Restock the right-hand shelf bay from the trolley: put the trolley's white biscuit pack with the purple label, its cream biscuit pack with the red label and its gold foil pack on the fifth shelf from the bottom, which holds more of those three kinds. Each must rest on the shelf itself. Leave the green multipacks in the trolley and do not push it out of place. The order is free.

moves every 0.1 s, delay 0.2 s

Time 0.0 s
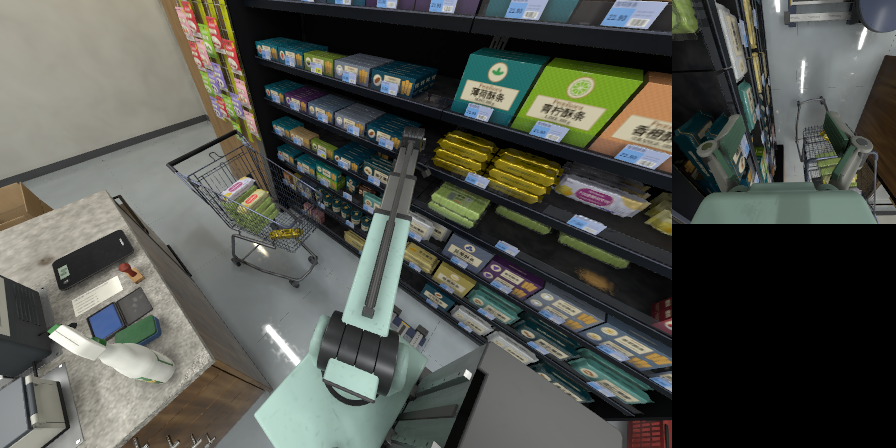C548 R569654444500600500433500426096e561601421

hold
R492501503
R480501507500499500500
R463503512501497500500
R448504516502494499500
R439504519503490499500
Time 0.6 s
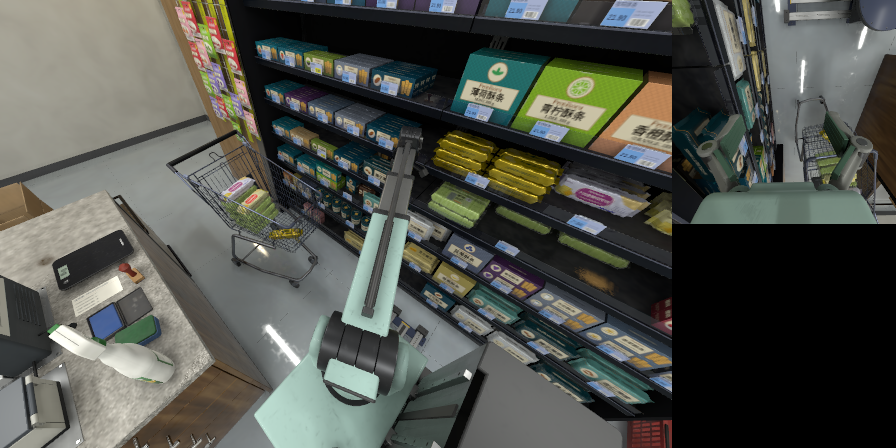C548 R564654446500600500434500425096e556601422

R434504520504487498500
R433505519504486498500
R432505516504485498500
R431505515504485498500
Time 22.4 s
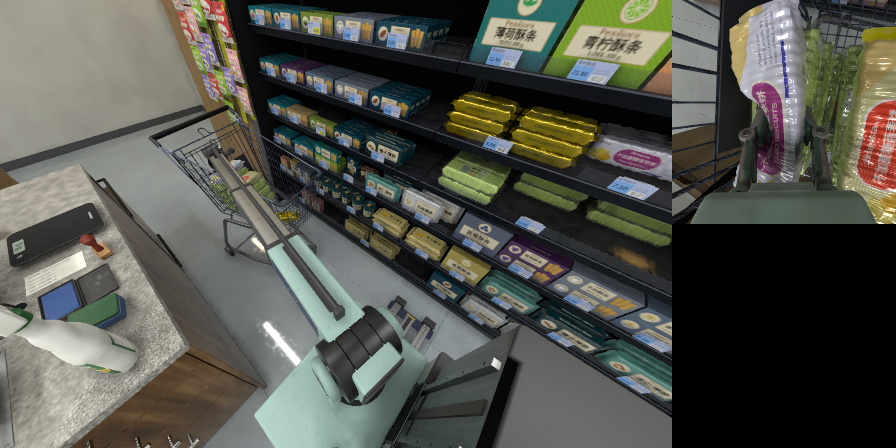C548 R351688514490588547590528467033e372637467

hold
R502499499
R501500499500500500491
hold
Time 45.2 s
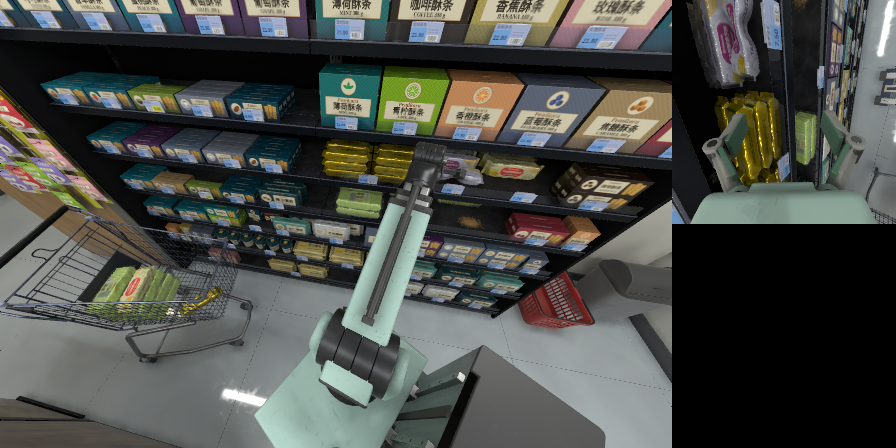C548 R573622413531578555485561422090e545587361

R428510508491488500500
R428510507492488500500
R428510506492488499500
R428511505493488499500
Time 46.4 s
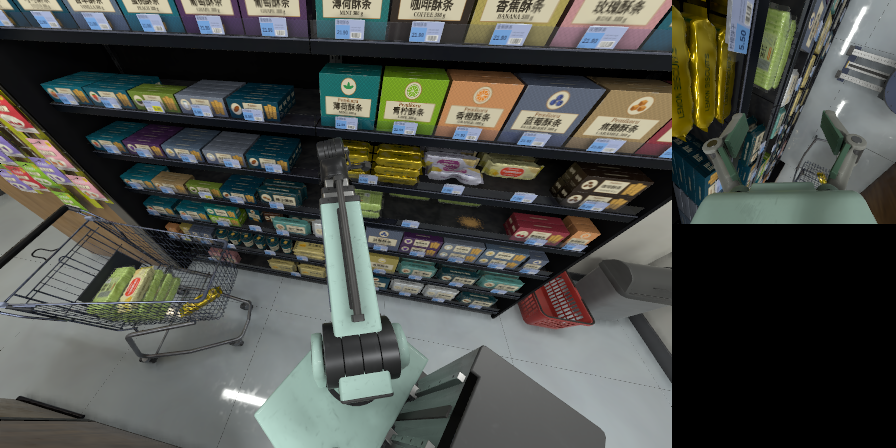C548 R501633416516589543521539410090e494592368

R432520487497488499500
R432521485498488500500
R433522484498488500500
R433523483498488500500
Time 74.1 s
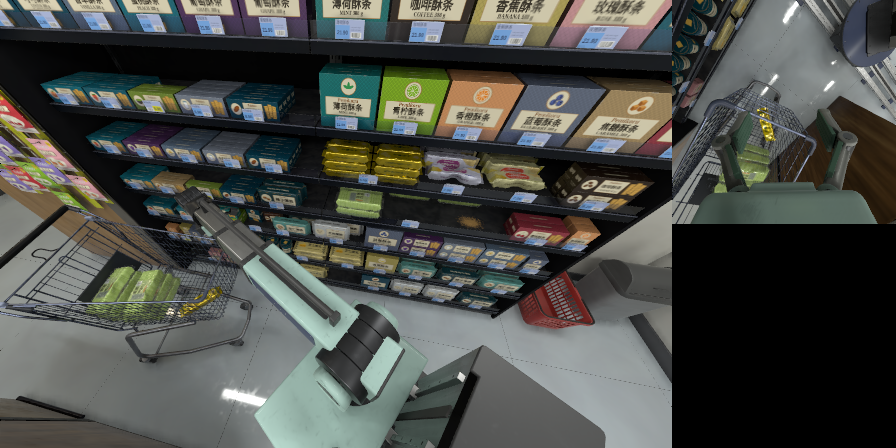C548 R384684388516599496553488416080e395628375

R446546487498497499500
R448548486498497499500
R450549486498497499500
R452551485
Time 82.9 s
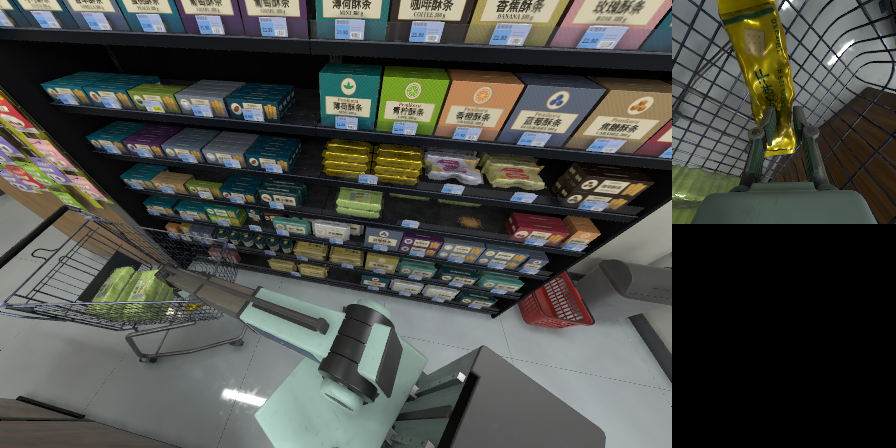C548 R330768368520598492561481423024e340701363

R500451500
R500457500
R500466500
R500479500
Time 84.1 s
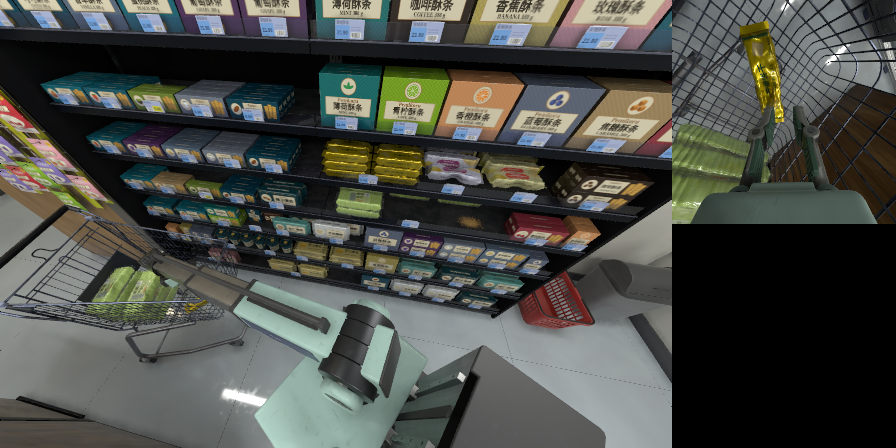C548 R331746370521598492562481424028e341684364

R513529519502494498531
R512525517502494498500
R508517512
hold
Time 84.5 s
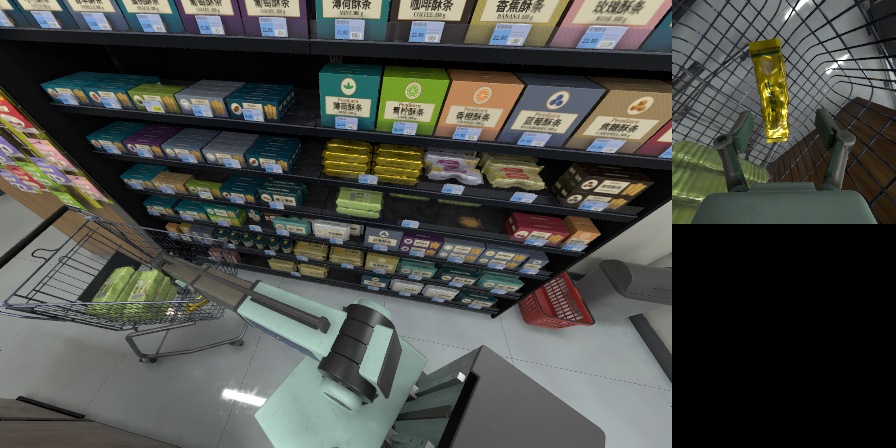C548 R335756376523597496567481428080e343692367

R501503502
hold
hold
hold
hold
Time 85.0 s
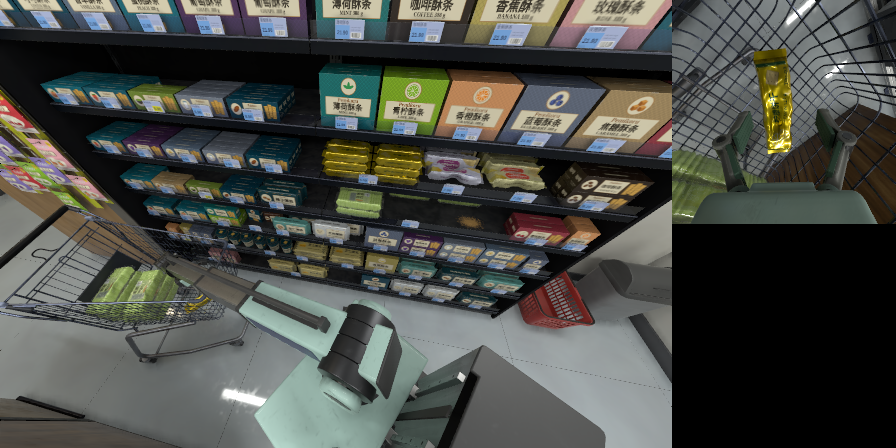C548 R336758377524597497568481429080e343694368

hold
R499500499
hold
hold
R500500500
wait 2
R495512496500500500508
R491525492
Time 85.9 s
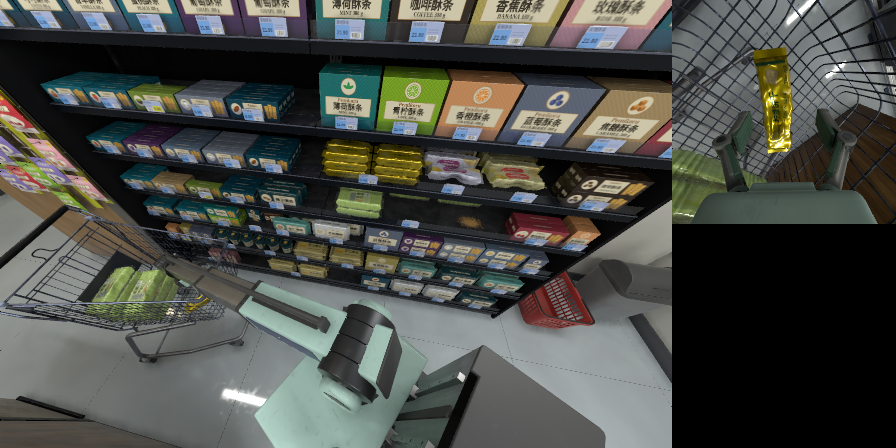C548 R336758377524597497568481429080e343694368

R490535492
R493538495
R497538497
R498535499
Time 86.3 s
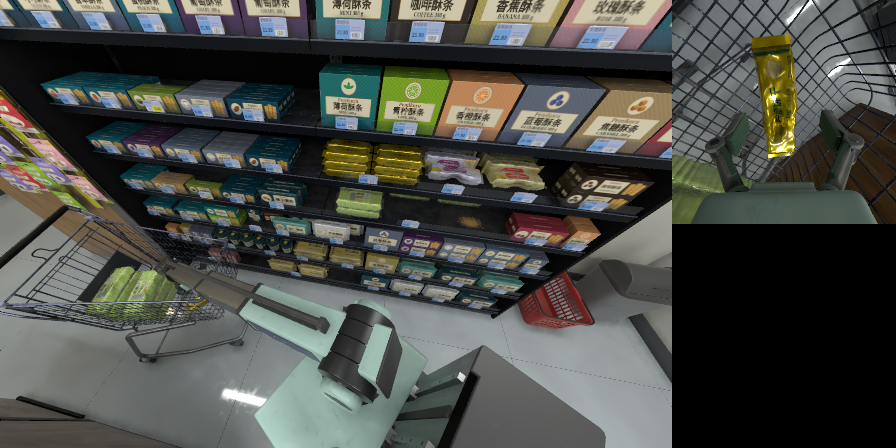C548 R333767375524597497568481429088e340703366

R499524499
hold
hold
R500500500500499500460
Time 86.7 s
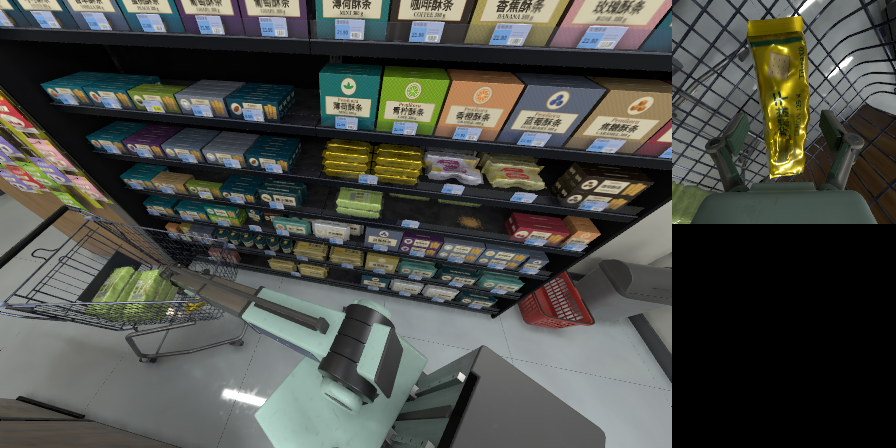C548 R333777375524597497568481429088e340711366

R500500500500499500460
R500500500500500500460
hold
hold
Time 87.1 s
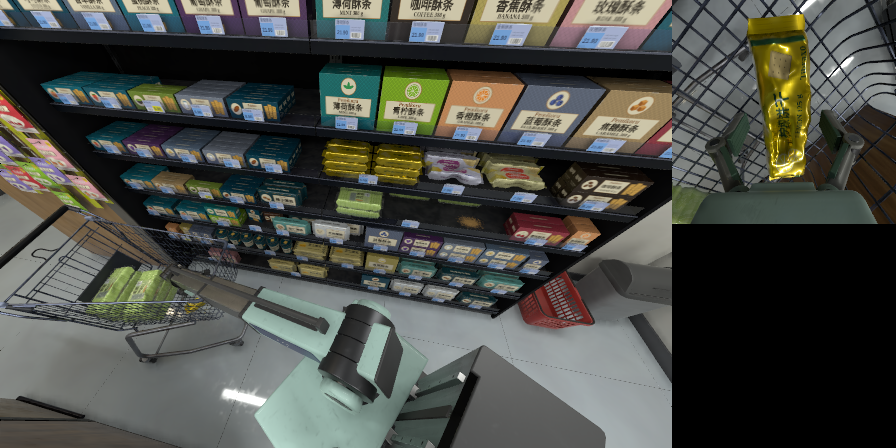C548 R333777375524597497568481430088e340711366

hold
R500500500500500500460
R500500500500500500460
R500500500500500500490
R500500500500500500490
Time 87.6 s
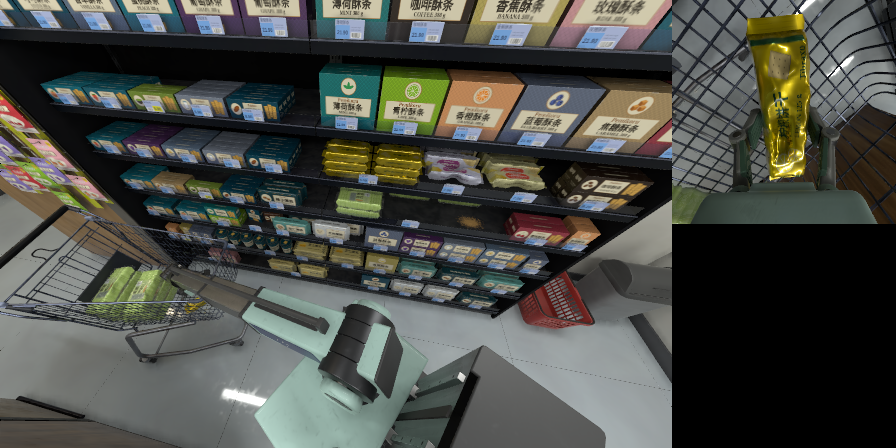C548 R333777375524597497568481429042e340711366

hold
hold
hold
hold
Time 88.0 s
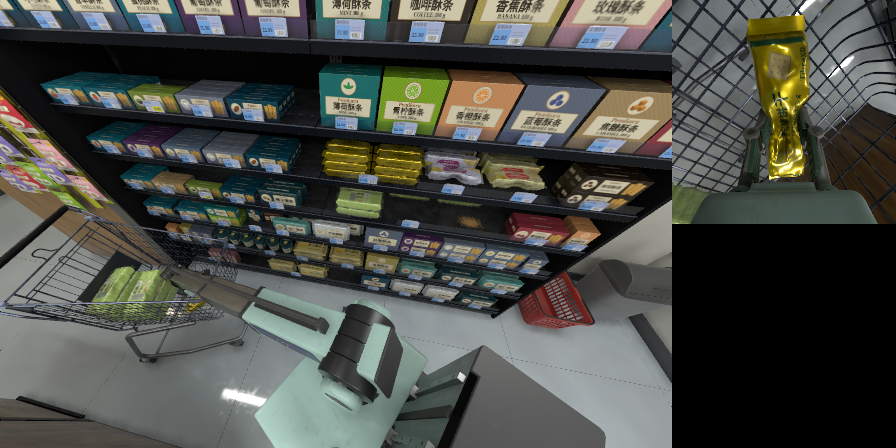C548 R333777374524597497568481429025e340711366

hold
hold
hold
hold
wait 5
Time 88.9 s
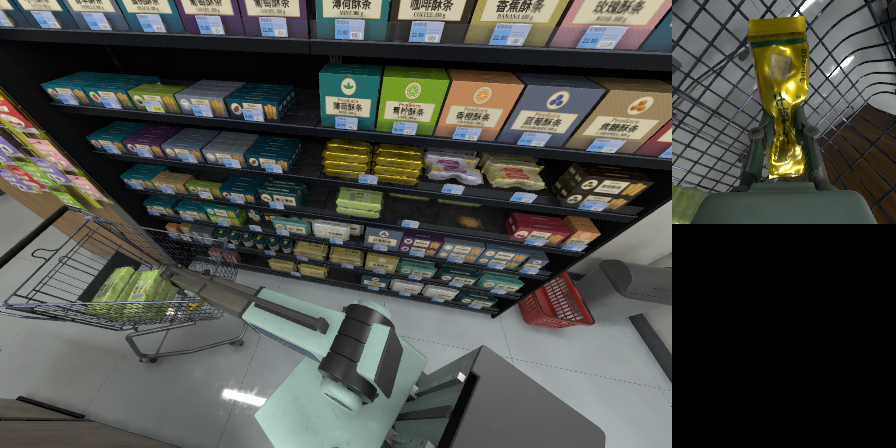C548 R333777374524597497568481429024e340711366

hold
R500499500
R500493500
R500484500
R500474500
R500466500
R501459500
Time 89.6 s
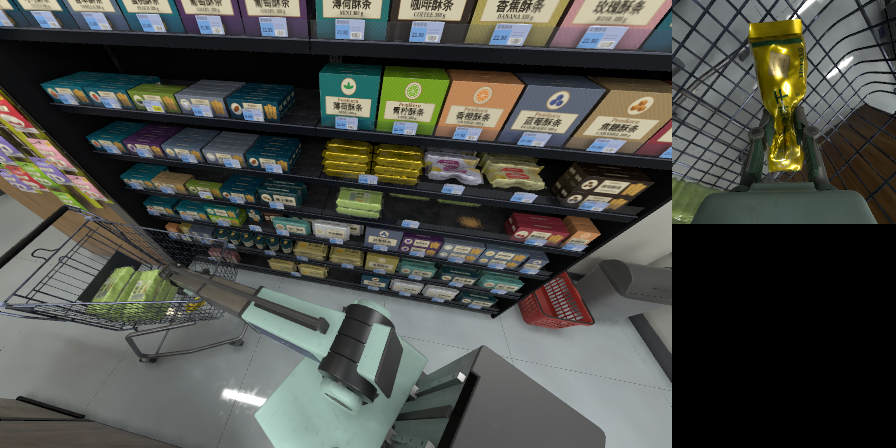C548 R333772375524597497568481429024e340707366

R500453500
R500449500
R500450500
R500456500
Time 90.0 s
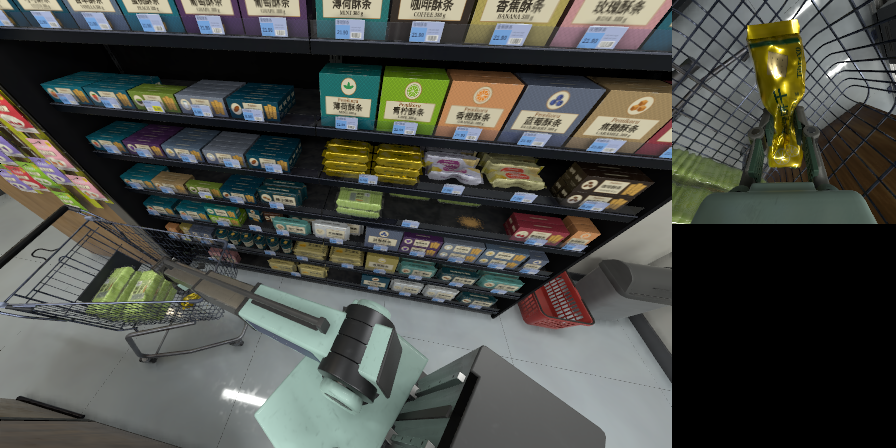C548 R333758374524597497568481429024e340694365

R500465500
R500478500
hold
hold
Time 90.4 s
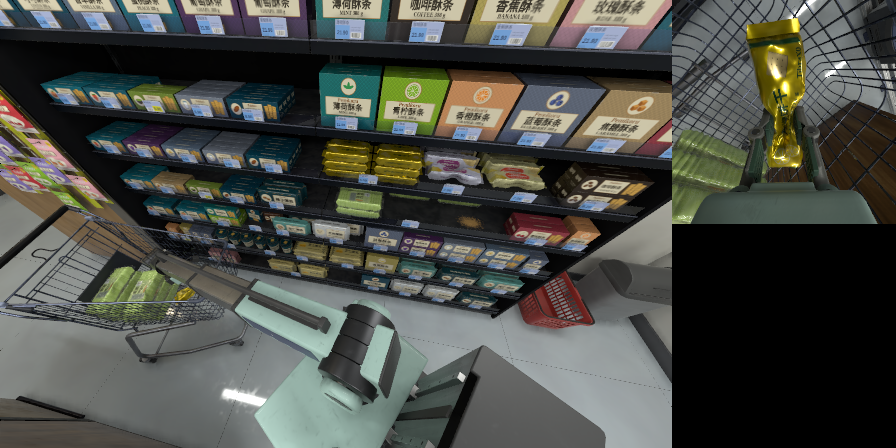C548 R333745374524597497568481429024e341683365

hold
hold
hold
hold
hold
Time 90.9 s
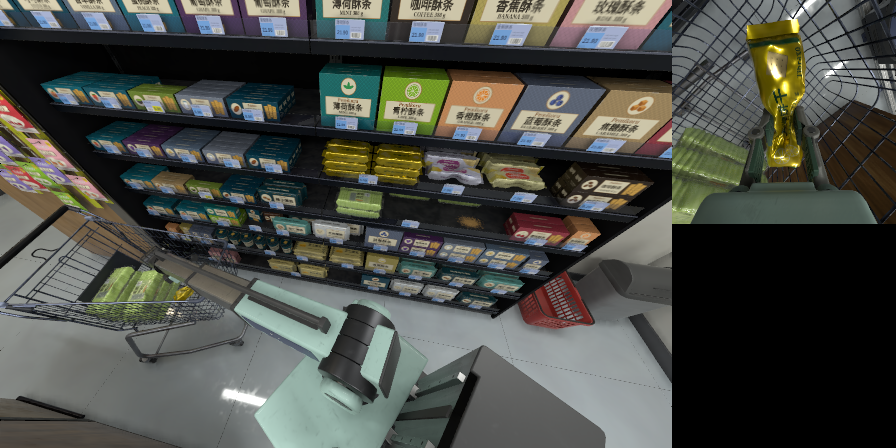C548 R333744374524597497568481429024e341682365

hold
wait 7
R499488501
R499474503
R501455505501500500500
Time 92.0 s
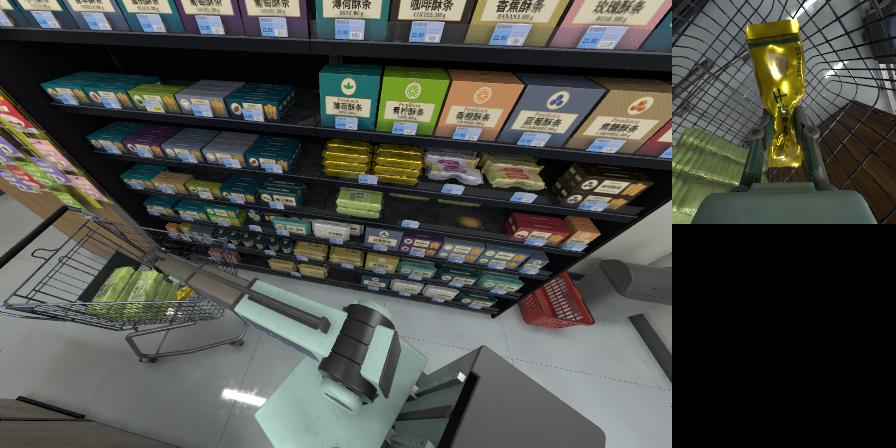C548 R333744374524597497568481429024e341681365

R505442507502500500500
R510433509503500501500
R515431510504500501500
R519431511504500501500
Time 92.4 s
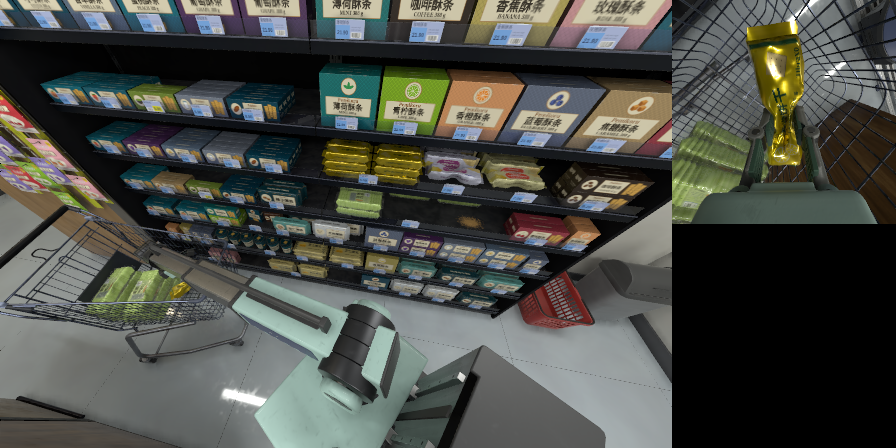C548 R333729376524597499568482429024e342666366

R522432512504500501500
R526433513504501501500
R529434512505501501500
R533436512505501501500
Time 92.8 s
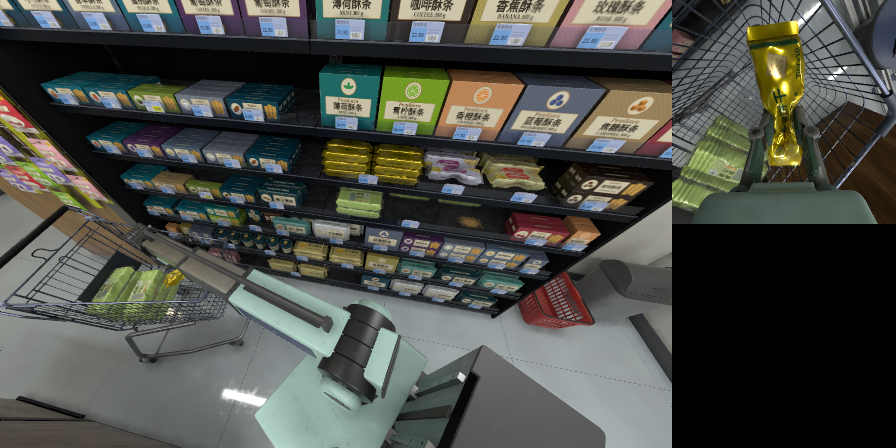C548 R340706380522597503568487428024e350645367

R536438512505501501500
R539440513505502501500
R541441512506502501500
R544443512506502501500
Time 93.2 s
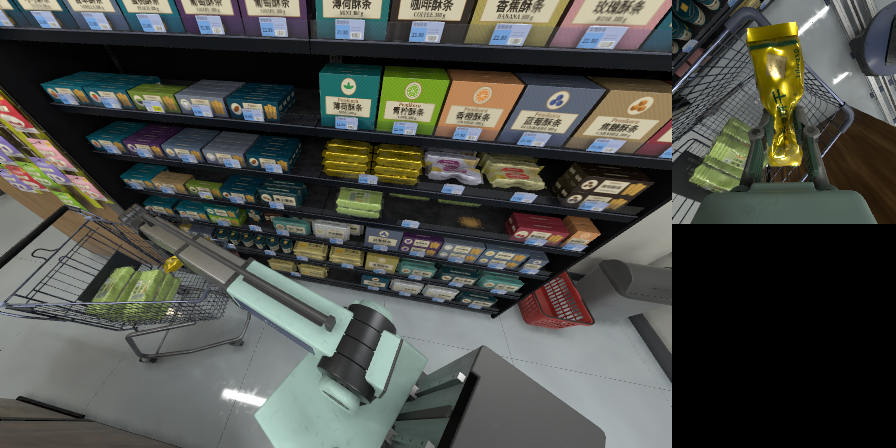C548 R351685384521598508568492427024e362626367

R546445512505502501500
R548447511505503501500
R550449511505503502500
R553451510506503502500
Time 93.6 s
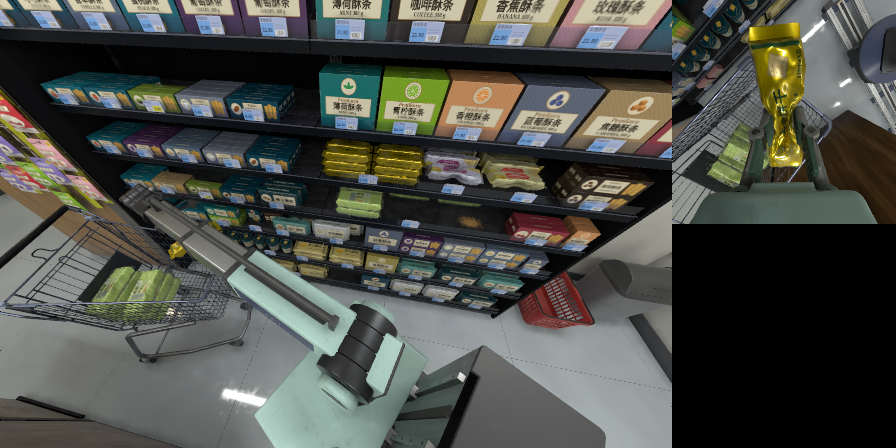C548 R366665388519597514566498425024e378610367

R555453510506504501500
R557456509505504501500
R558458509505504501500
R561460508505504501500
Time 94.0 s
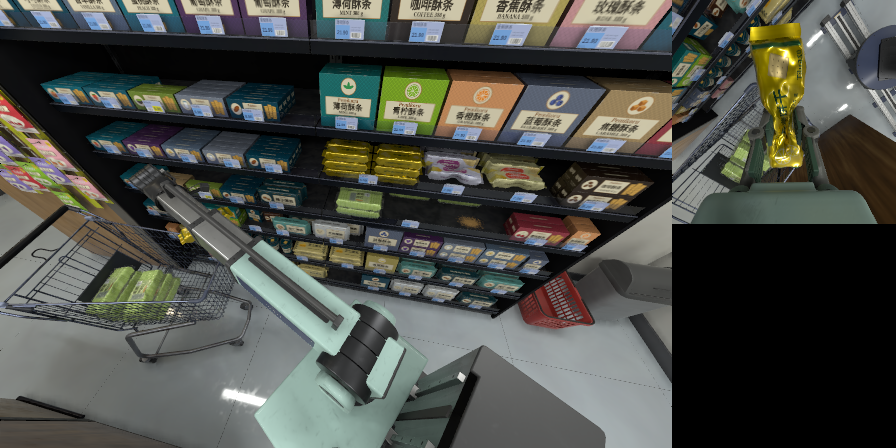C548 R383649392518597519563504422024e395597367

R562463508505504501500
R564466507505505501500
R565468507505505502500
R566471507505505502500
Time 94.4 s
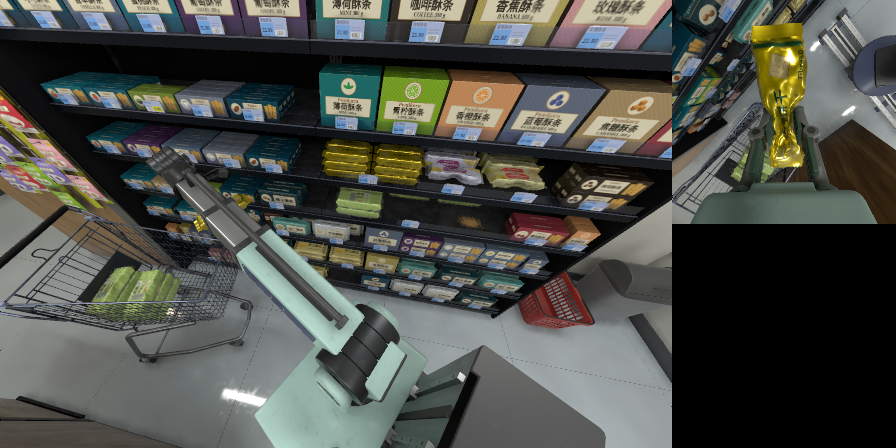C548 R406634395517596524558510419024e415587366

R567474507504505502500
R568477507504506501500
R569479507504506501500
R570482507504506502500
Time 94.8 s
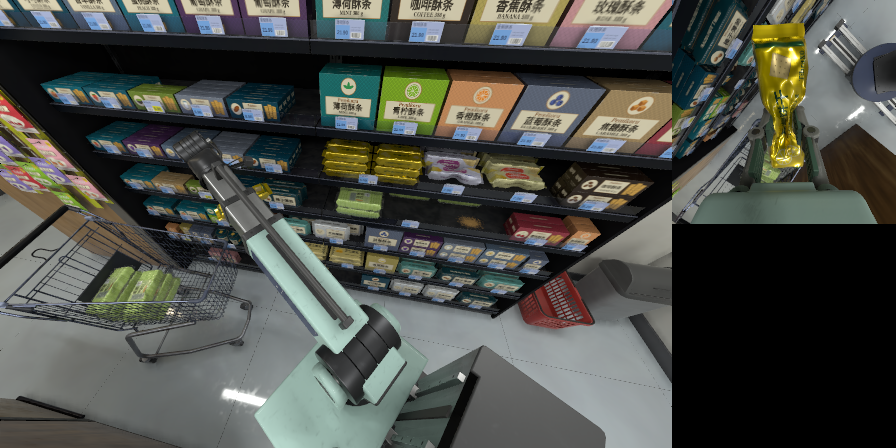C548 R426626397515595528554515417024e436580365

R571485507503506502500
R571488508503506502500
R571490508503506502500
R572492509503506502500
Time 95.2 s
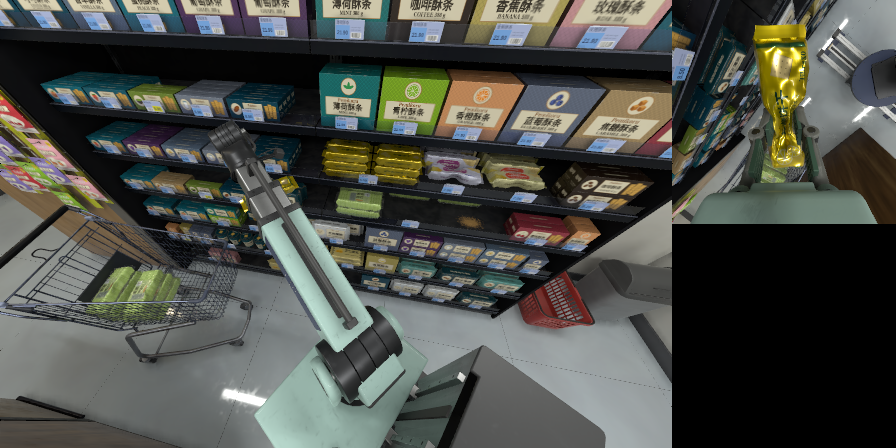C548 R450620400515594530547520414024e457577364

R572494509503506503500
R572495509503506503500
R572497508503505503500
R572498508503505503500
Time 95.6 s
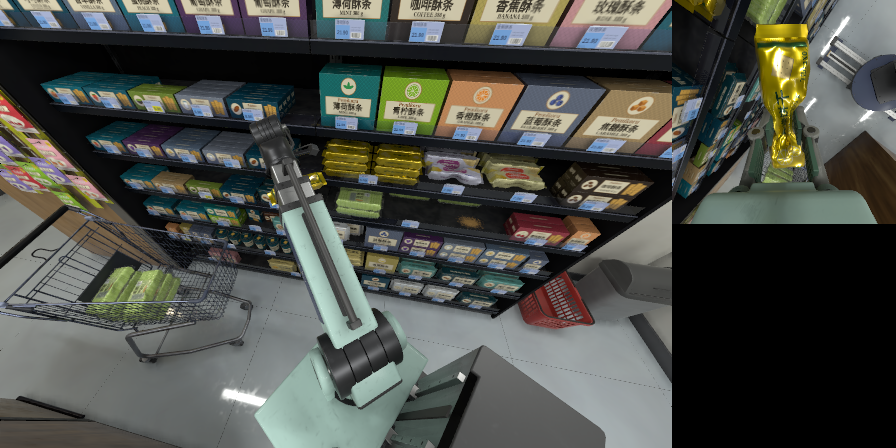C548 R474618403513594532541524412024e478576365

R573499508503505503500
R572500507504506503500
R572501506504506503500
R572501505505506503500
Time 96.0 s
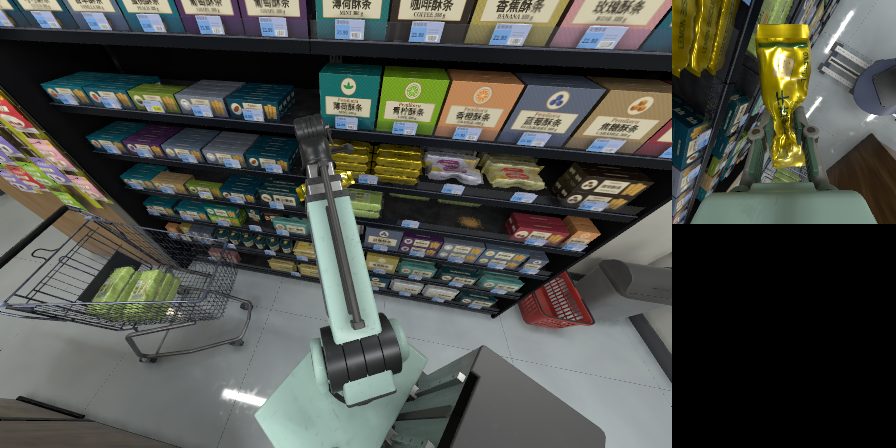C548 R498617406511593534534529411024e498576365

R573501505505505503500
R573501504506505503500
R573502502506506503500
R573502500507506503500
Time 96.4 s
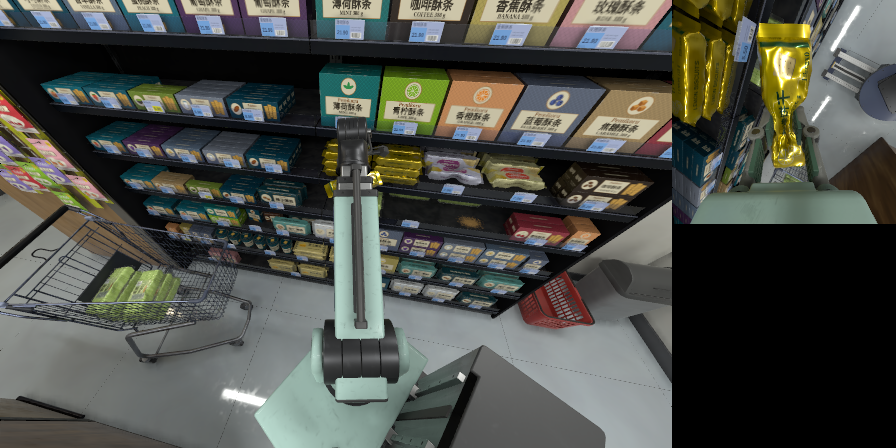C548 R522618408509592538527535410024e519578364

R572502498507506502500
R572501496508506502500
R572501495508506501500
R573501493509507500500
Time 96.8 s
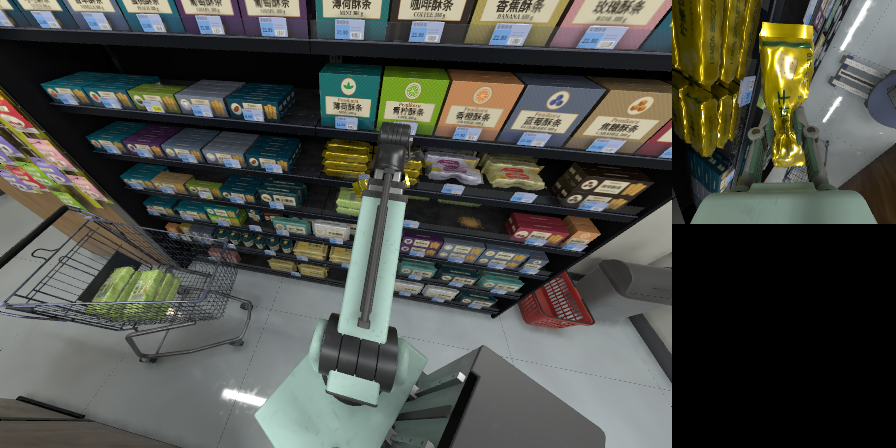C548 R547618408508589545520543412024e538580361

R573501491509507500500
R573501490510507499500
R572500489511507499500
R572501489511507498500
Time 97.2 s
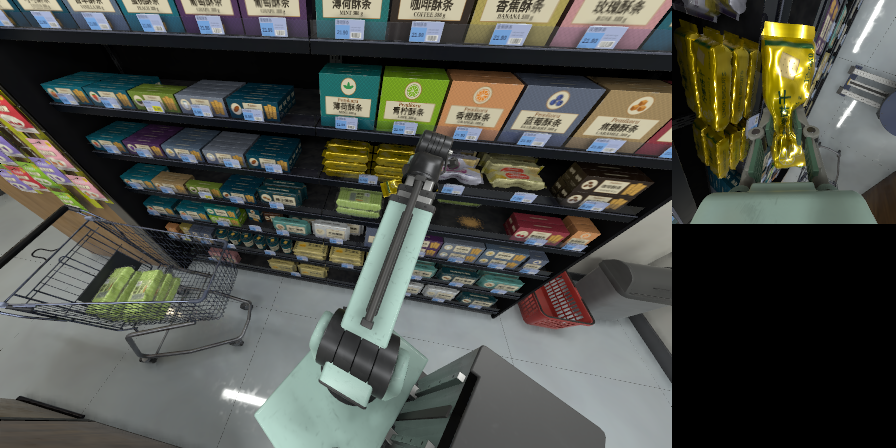C548 R571619406511584553513552415024e557582355

R572501489511508498500
R573501490512508497500
R573501491512508497500
R573500493513508498500
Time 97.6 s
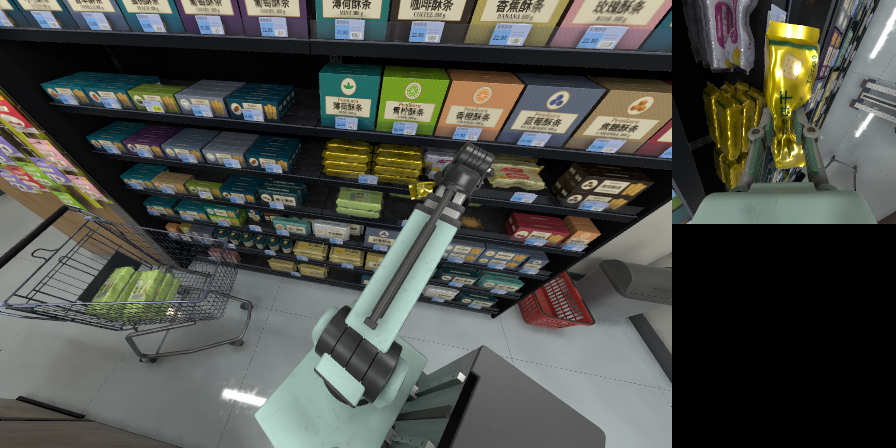C548 R596619403516577562507562422024e574586349

R573501495513507499500
R573500497513507499500
R574501498512507500500
R574500498512506500500
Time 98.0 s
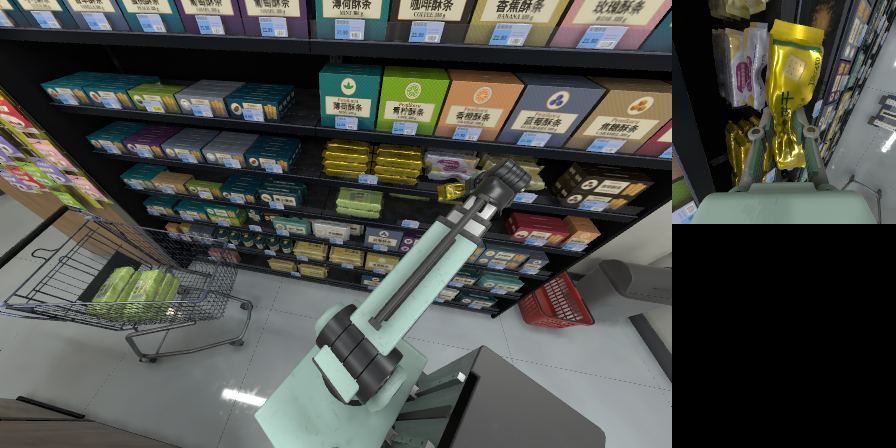C548 R620620400523566571502573432024e592591344

R573501499512506501500
R573501500511506501500
R573501501510506501500
R573502504509505501500
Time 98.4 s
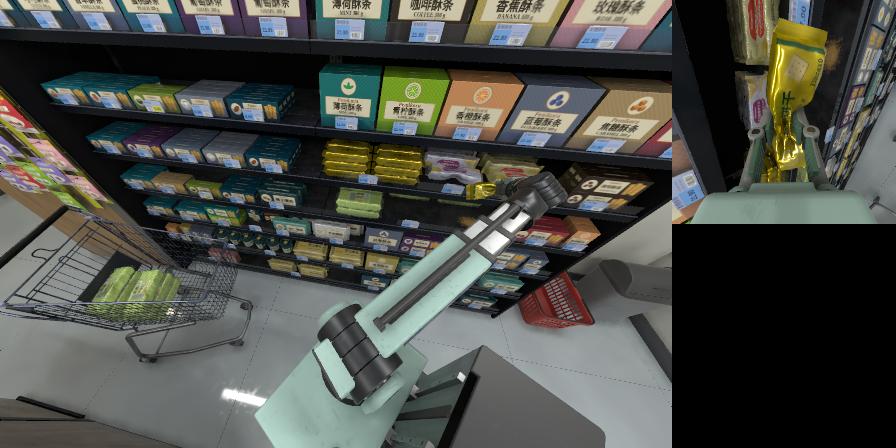C548 R645620400527556578497582443024e612595343

R571502507508504501500
R561502511506503501500
R548501513504503501500
R529501510
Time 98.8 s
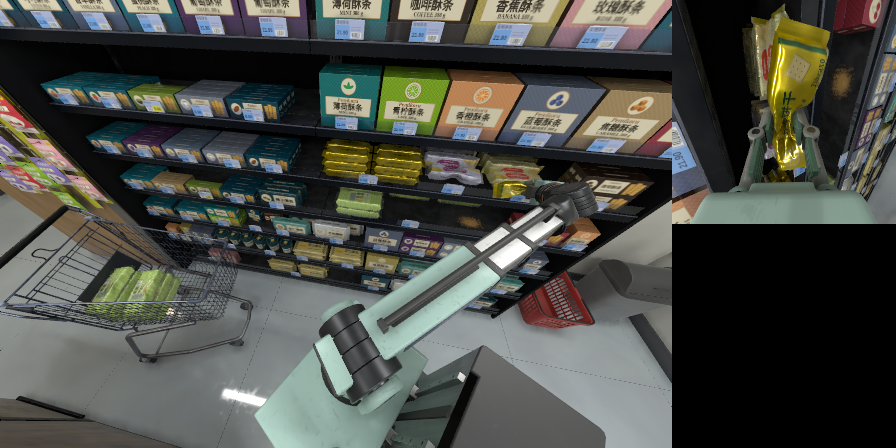C548 R669621402531548582493587451024e632598344

R514500506501501500500
hold
hold
hold
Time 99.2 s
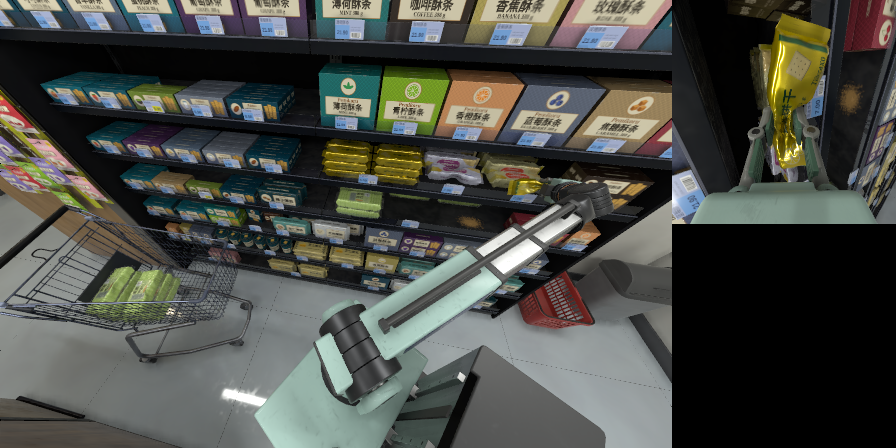C548 R679621405532546583491588454024e639599347

hold
hold
hold
R500499501
hold
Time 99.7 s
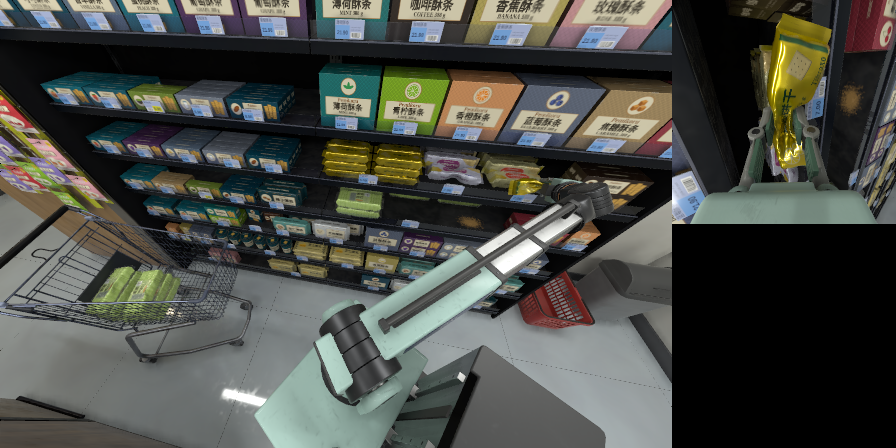C548 R679621405532546583491588454024e639599347

hold
hold
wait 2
R502501512499500500500
R505503526498500500500
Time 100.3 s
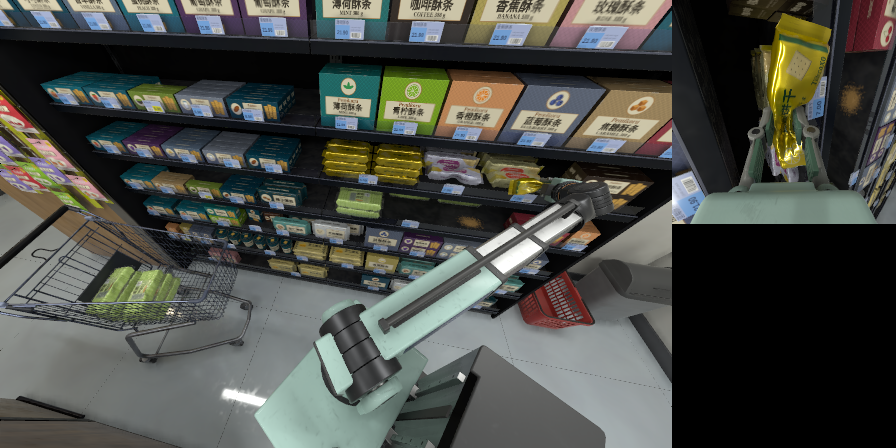C548 R679621405532546583491588454024e639599347

R508505541497500501500
R510507548496500501500
R510509549494500501500
R509512544491500502500
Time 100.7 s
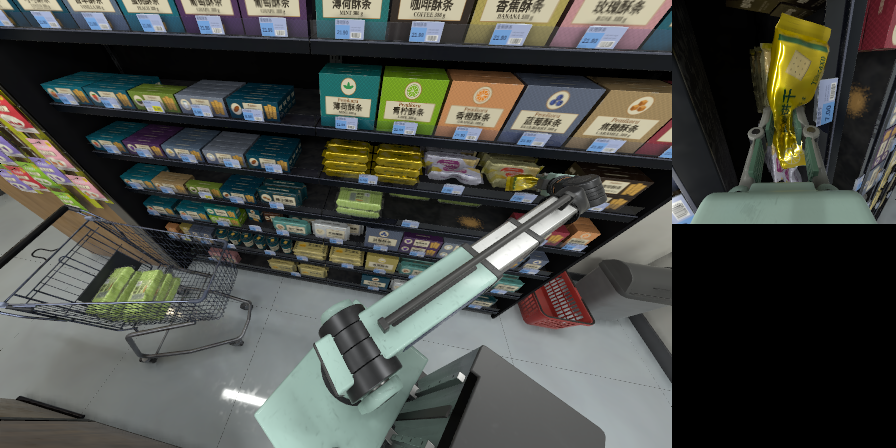C548 R681622417532549581491587451024e642599358

R506516532488500502500
R503519519486500503500
R501521510486500503500
R501522505485500503500
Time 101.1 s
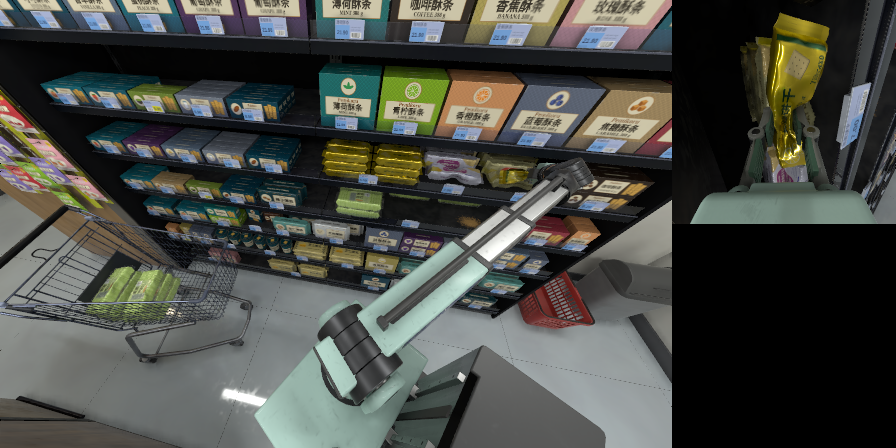C548 R684628429530561573488579439024e646598372

R501522504486500503500
R500522503487500502500
R500521501488500502500
R500520500490500502500
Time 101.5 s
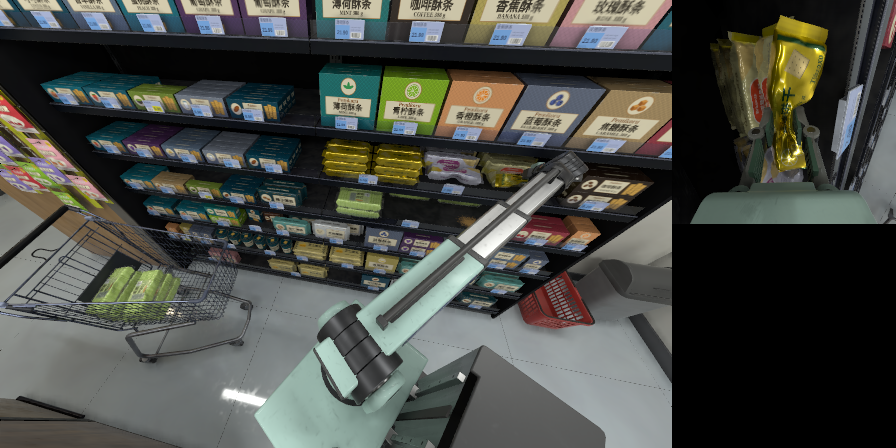C548 R684635431528571564486569429024e648598379

R500514500493500501500
hold
hold
hold
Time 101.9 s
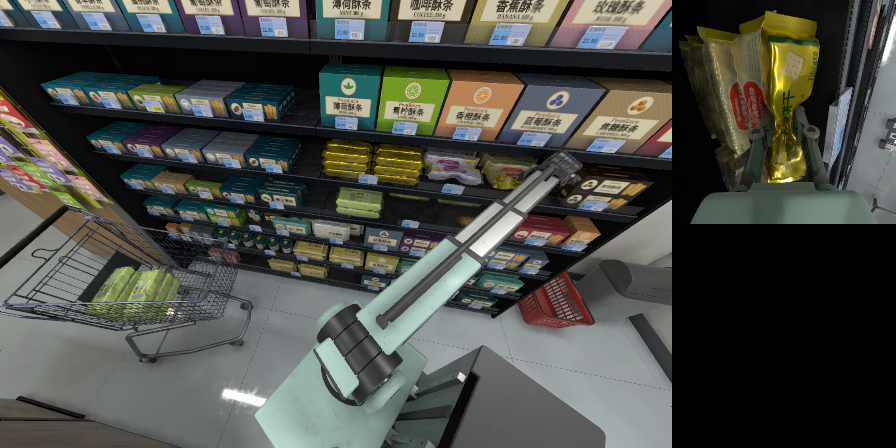C548 R684640430527577557486562423024e649599383

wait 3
R501499501500500500532
R501497502
R501495503
R500494502501500500500
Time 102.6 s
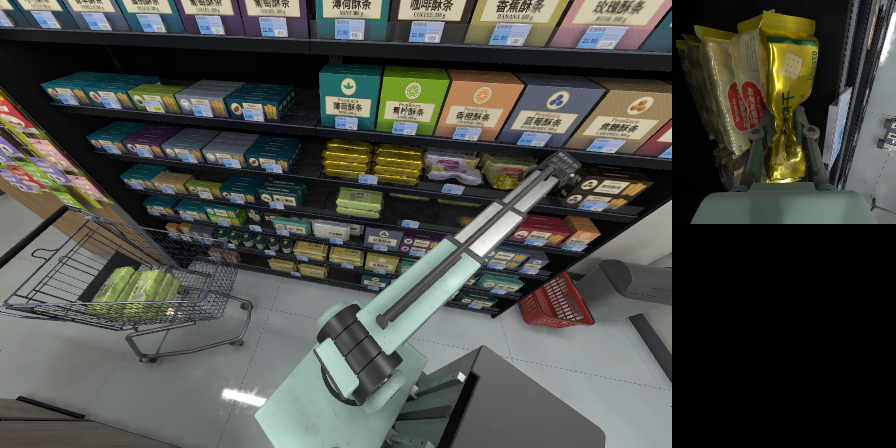C548 R684640431527577557486562423028e649599383

R499494497502500500500
R498490493504500500500
R498483489505500499500
R497476484507500499500
